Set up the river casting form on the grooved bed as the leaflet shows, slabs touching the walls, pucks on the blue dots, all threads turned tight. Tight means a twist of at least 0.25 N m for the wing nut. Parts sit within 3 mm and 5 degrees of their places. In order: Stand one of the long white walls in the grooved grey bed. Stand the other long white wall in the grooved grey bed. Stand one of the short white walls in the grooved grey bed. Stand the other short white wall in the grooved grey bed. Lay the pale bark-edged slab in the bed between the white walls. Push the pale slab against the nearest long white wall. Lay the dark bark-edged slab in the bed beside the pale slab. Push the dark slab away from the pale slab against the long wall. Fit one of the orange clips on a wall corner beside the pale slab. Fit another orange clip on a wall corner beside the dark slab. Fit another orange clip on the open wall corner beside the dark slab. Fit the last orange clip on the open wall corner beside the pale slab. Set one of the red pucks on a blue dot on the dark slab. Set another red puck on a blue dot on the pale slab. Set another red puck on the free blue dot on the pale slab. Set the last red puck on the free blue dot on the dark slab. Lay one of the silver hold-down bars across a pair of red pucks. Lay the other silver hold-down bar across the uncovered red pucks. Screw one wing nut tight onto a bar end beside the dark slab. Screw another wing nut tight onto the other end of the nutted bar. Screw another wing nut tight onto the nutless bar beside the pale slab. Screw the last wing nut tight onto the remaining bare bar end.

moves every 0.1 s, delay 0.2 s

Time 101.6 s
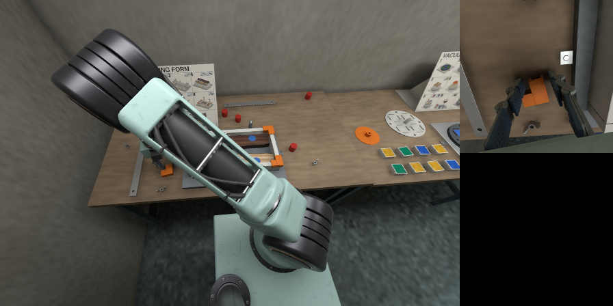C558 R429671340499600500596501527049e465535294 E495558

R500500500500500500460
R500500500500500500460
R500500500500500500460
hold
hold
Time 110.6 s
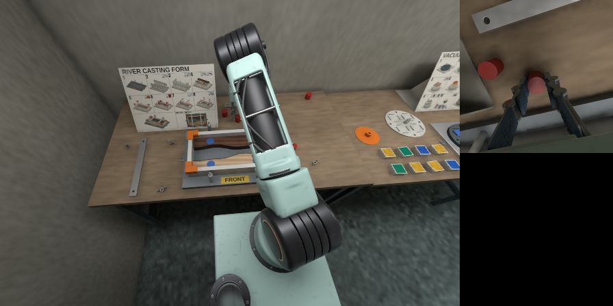C558 R509669413500600500600500509030e504550340 E495558

R500470500
R500458499
R502449494
R506447484
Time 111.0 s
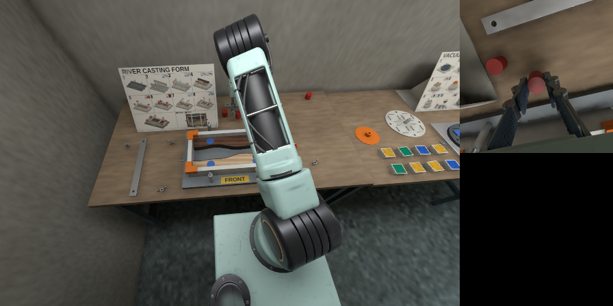C558 R509657413499600501600500509030e505543336 E495558

R512456471
R518471457e504460467
R520487449
R521497446
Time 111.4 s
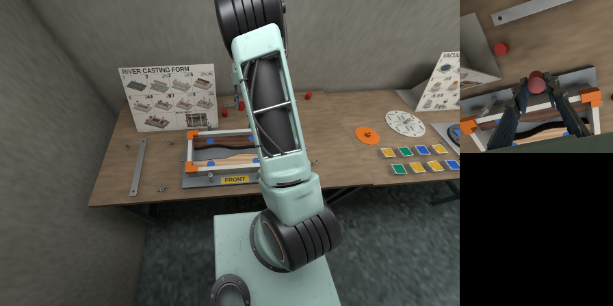C558 R514639401499600501600501509030e507526324 E495558

R521510447
R519525454
R513534468
R507536483
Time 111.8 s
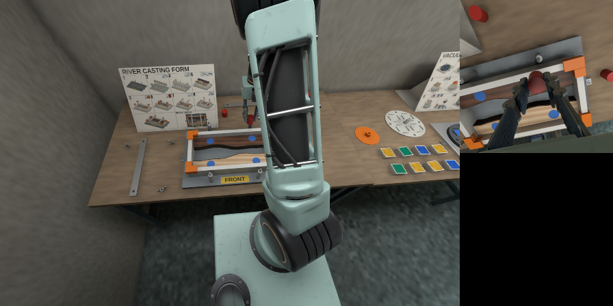C558 R523643379499600501600501509030e511515313 E495558

R503532493
R501524499
R500514500
R500505501
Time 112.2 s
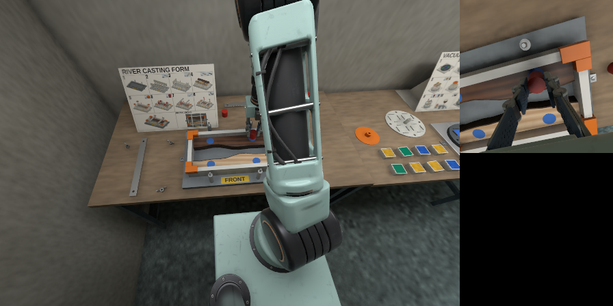C558 R525656374500600500600500509030e512520318 E495558

hold
R500501500500499500500
hold
hold
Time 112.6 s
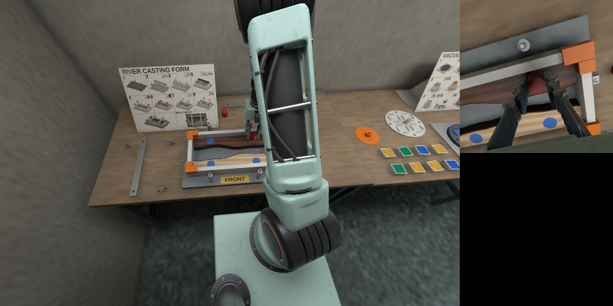C558 R525657374500600500600500509030e512520319 E495558

R500501500500500500522
hold
hold
hold
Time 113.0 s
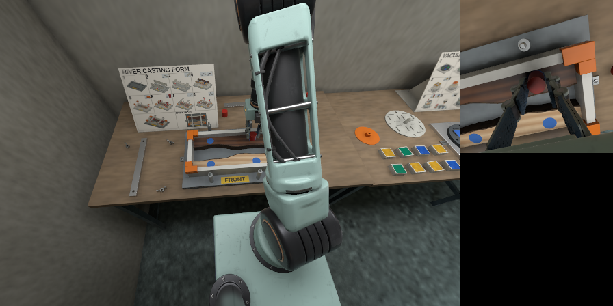C558 R525658374500600500600500509037e512520319 E495558

hold
hold
R500495500
R500487501
R503476505
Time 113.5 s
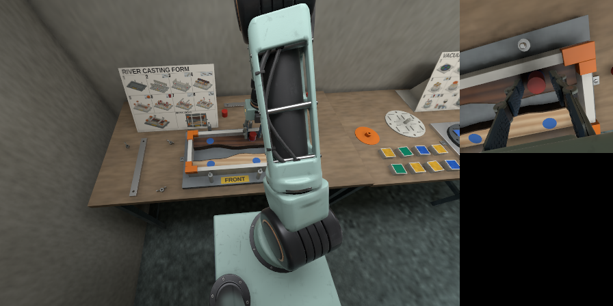C558 R525657374500600500600500509053e512520319 E495558

R509467511501500500500e501489486
R519470521502500500500
R528480533502500500500
R534492541502500500500
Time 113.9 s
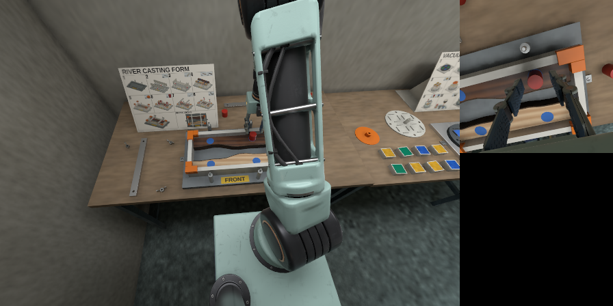C558 R527648376500600501600500509053e513517315 E495558

R535498543503500500500
R536499544504500500500
R535500542504500500500
R536501543504500500500
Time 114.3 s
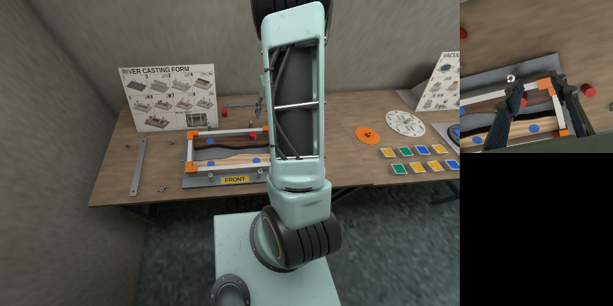C558 R542642395500600505600500510053e520523324 E495558

R535502543504500500500
R529508535504500501500
R522517527
R514521516503500500500
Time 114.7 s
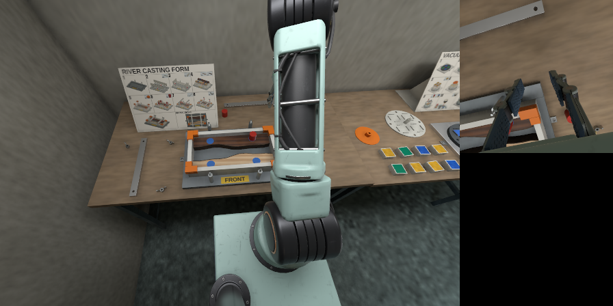C558 R557643413499600510600500510053e530535335 E495558

R506521508
R501515502
hold
R500501500
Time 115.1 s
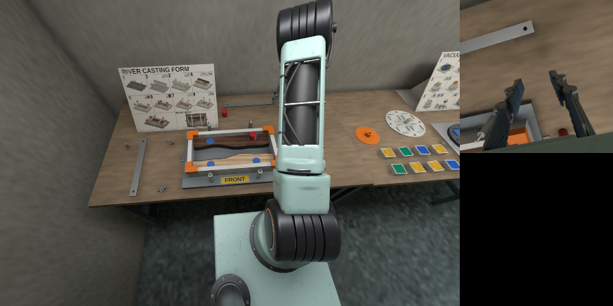C558 R562650419498599512600500510053e533541339 E495558

hold
hold
B500499500
B502495500
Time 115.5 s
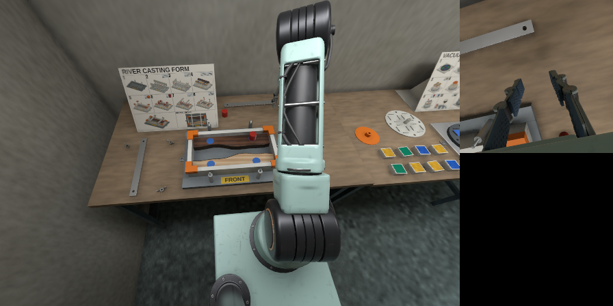C558 R562652419499599513600500510053e533541339 E495558

B503490500
B505484500
B507480500
B508476500
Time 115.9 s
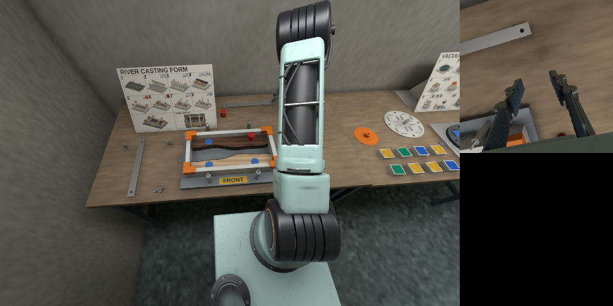C558 R562652419499599513600500510053e533541339 E495558

B509472499
B510469499
B511467500
B511465500
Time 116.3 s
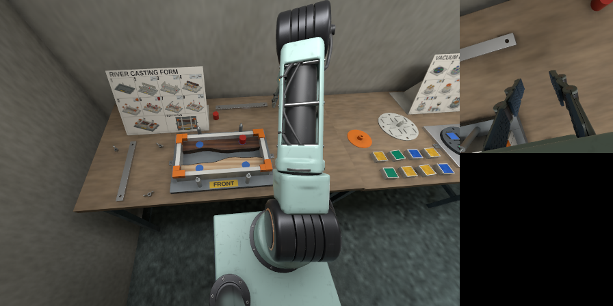C558 R562652419499599513600500510053e532541339 E495558

B512464500
B512464500
B512464500
B511465499
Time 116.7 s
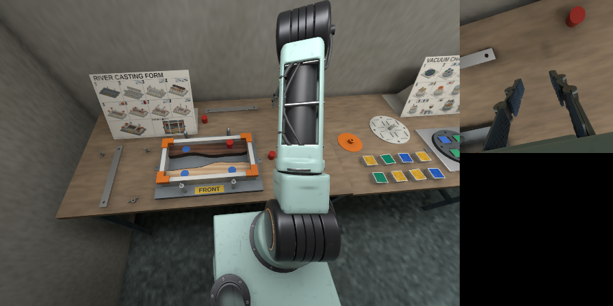C558 R562652419499599513600500510053e531541338 E495558

B511467499
B510470500
B508474500
B507478500
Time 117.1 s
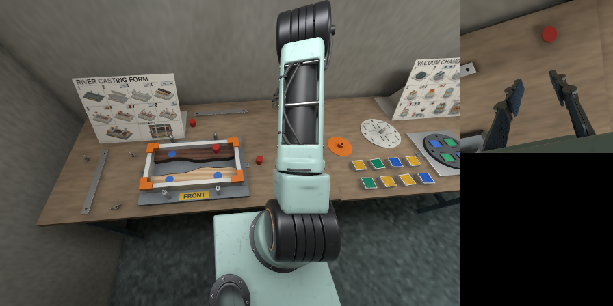C558 R562652419498599513600500510053e533541339 E495558

B506482500
B504487500
B503492500
hold
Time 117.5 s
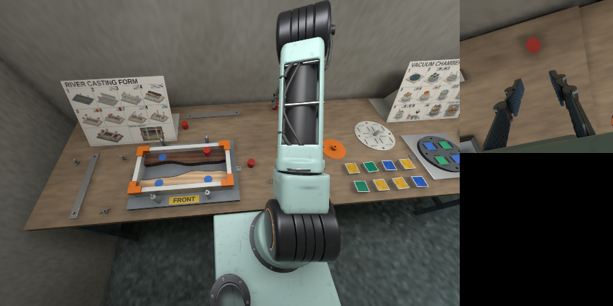C558 R562652419499599513600500510053e533541339 E495558

hold
hold
hold
hold
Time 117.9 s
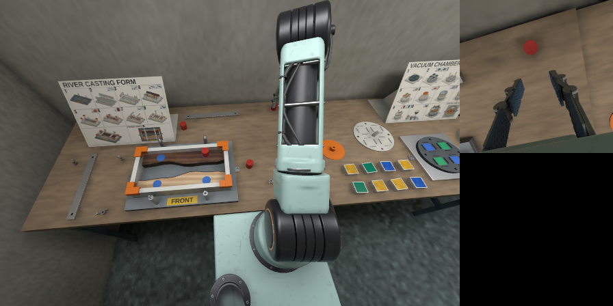C558 R562652419499599513600500510053e533541339 E495558

hold
R500500508
R499500517
R499501526
R499501530
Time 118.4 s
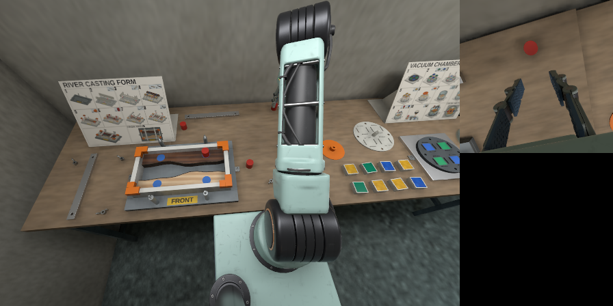C558 R562652422499599513600500510053e534544341 E495558

R499501526
R499500520
R499499510
hold
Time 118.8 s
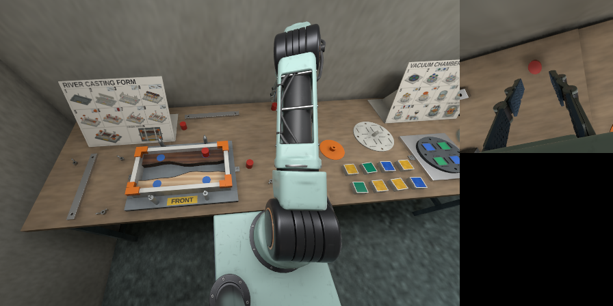C558 R562652433499599512600500510053e536555346 E495558

R500500500
hold
R500502501500500500491
R500509502
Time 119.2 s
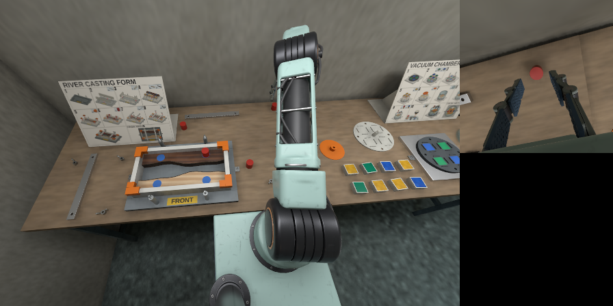C558 R561652434499599512600500510053e536556346 E495558

R500519503499500500500
R499529503
R499533502499500500500
R500529501
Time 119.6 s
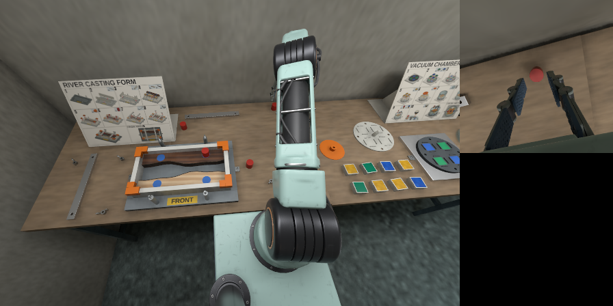C558 R561656435499599512600500510044e537560348 E495558

R500520501
R500510500
hold
R500500500
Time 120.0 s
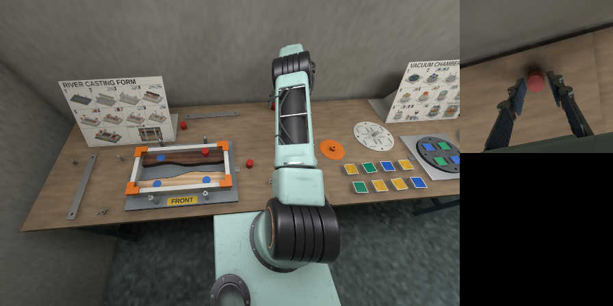C558 R561669436499599511600500509044e538568350 E495558

hold
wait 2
R500500500500500500460
R500500500500500500460
R500500500500500500460
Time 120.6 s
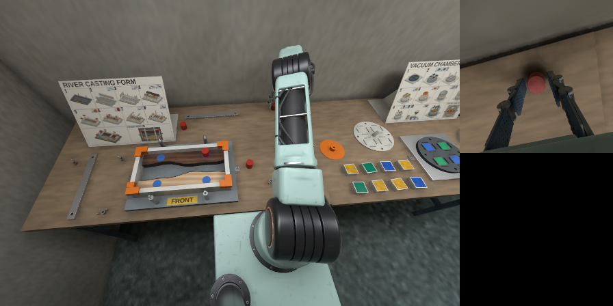C558 R561669436499599511600500509044e538568350 E495558

R500500500500500500465
hold
hold
R500495500
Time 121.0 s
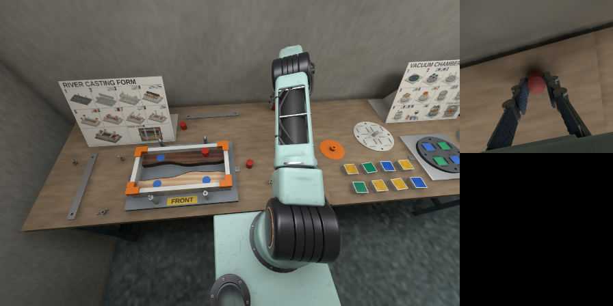C558 R561669436499599511600500509031e538568350 E495558

R500485500
R499472498
R497459495
R490455487
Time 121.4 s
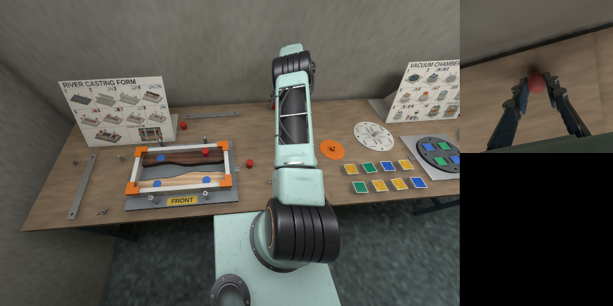C558 R561666436499599511600500509030e538566349 E495558

R480460475
R472472464e471448475
R467485457
R466496454
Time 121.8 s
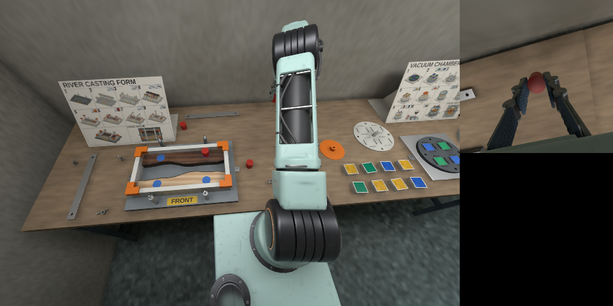C558 R555647428499599512600500510030e529543340 E495558

R465500453
R465500453
R464500453
R464500453
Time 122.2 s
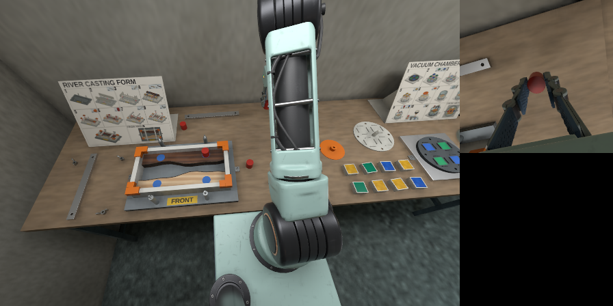C558 R540645408499599512600500509030e519526327 E495558

R465501454
R465501453
R464500452
R465499454
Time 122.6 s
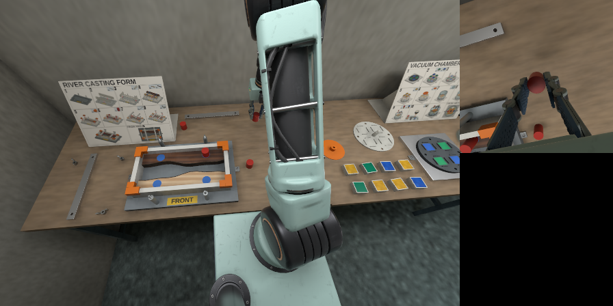C558 R527645390499599512600500510030e514518317 E495558

R464500453
R464500453
R465500454499500500500
R465501453e487490469
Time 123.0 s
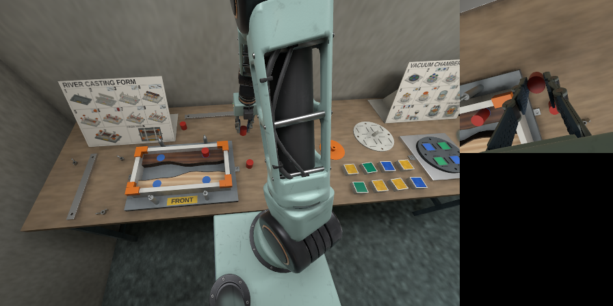C558 R509645367499599512600500509030e508509300 E495558

R465500454e489492470
R464500454
R465500454
R465500454
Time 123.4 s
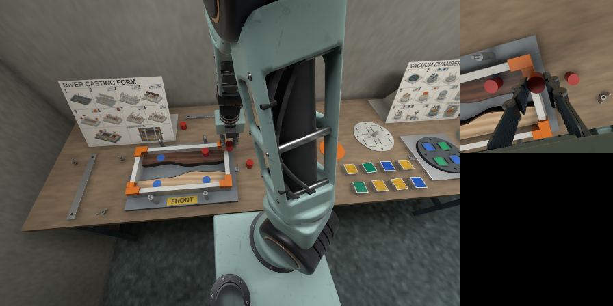C558 R494645346499599511600500509030e504505286 E495558

R466500455
R470506460
R477516470
R486522483
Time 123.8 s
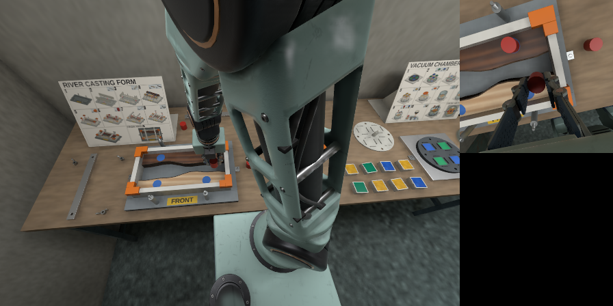C558 R479646326499599511600500509030e501503275 E495558

R495522493
R500516498
hold
hold
